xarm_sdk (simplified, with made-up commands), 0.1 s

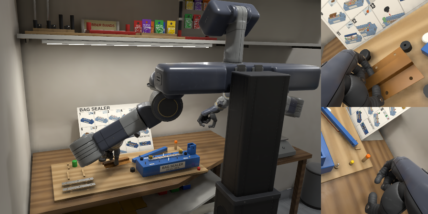R 543 -198 179, 0 0 -100, 71 71 0, 10, tips 17 30 107, 18 65 108, 7 44 74, -10 40 66, -22 39 60. L 482 336 50, 0 0 -100, -96 -28 0, 9, tips 18 -30 106, 18 -63 108, 6 -45 63, -10 -42 56, -22 -42 51. Base. Camera -736 491 657, 92 -30 -25, -30 -95 3
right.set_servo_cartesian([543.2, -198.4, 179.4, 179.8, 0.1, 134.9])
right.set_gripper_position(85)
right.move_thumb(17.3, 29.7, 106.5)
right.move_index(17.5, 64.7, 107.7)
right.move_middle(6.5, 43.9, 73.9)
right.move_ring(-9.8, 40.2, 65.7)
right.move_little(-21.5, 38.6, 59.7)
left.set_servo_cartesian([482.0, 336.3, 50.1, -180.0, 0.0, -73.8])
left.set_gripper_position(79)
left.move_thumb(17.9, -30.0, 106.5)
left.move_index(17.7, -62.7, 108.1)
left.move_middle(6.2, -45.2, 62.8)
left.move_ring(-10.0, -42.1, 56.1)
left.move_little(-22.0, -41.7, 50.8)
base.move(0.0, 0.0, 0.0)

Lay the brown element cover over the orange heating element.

right.set_servo_cartesian([543.1, -198.6, 179.4, 179.8, 0.1, 134.9])
right.set_gripper_position(89)
right.move_thumb(17.2, 29.1, 106.5)
right.move_index(17.1, 64.5, 107.5)
right.move_middle(6.5, 43.9, 74.1)
right.move_ring(-9.9, 40.2, 65.5)
right.move_little(-21.3, 38.6, 59.7)
left.set_servo_cartesian([481.3, 333.9, 61.4, -180.0, 0.0, -73.8])
left.set_gripper_position(0)
left.move_thumb(18.4, -40.9, 101.1)
left.move_index(19.8, -50.7, 102.0)
left.move_middle(6.2, -44.5, 62.5)
left.move_ring(-10.5, -41.6, 56.7)
left.move_little(-21.7, -41.6, 50.6)
base.move(0.1, 0.0, 0.0)
